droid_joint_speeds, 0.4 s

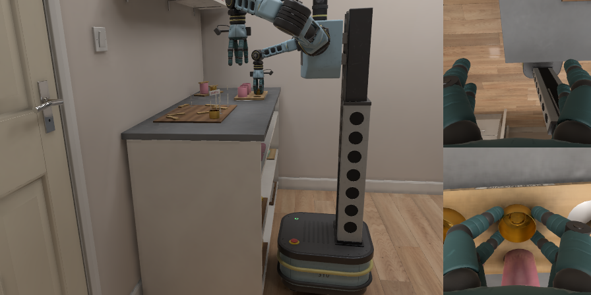R joints 85 84 -100 67 -85 76 73, 403 -619 859, 0 0 -100, 0 100 0, 33, tips 19 -24 131, 19 25 131, -19 25 131, -19 -24 132. L joints 144 75 -117 124 -65 104 -41, 350 289 1095, 0 0 -100, 0 -100 0, 112, tips 19 66 131, 19 -66 131, -19 -66 131, -19 66 131. Torso joints 673. Base. Camera 67 1744 1171, 23 -93 -27, -97 -23 -4

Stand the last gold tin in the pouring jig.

[0.00, 0.00, 0.00, 0.00, 0.00, 0.00, 0.00, 0.55, 0.000, -0.020, 0.000, 0.000, 0.015, 0.000, 0.000, 0.020, 0.000, 0.000, -0.017, 0.000, 0.00, 0.00, 0.00, 0.00, 0.00, 0.00, 0.00, 0.00, 0.000, 0.000, 0.000, 0.000, 0.000, 0.000, 0.000, 0.000, 0.000, 0.000, 0.000, 0.000, 0.000, 0.000, 0.000, 0.000]
